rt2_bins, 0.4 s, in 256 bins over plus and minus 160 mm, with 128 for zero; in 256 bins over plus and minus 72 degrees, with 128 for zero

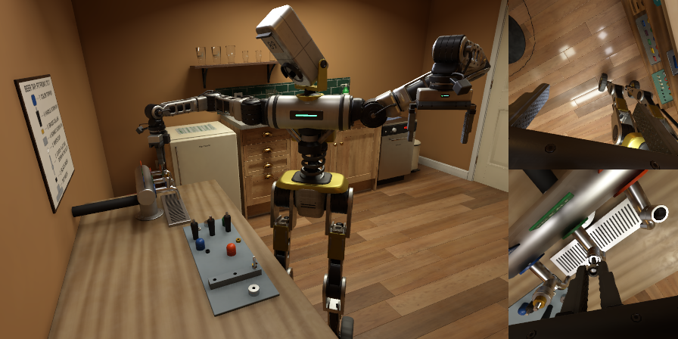R 145 -611 237, 0 0 -100, -96 -28 0, 14. L 330 374 423, 0 0 -100, 0 -100 0, 110. Base. Camera 1220 206 641, -88 -33 -34, -33 94 -5

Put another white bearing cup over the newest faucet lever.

0 128 129 116 128 128 128 233 128 128 128 128 128 128 0 128 128 128
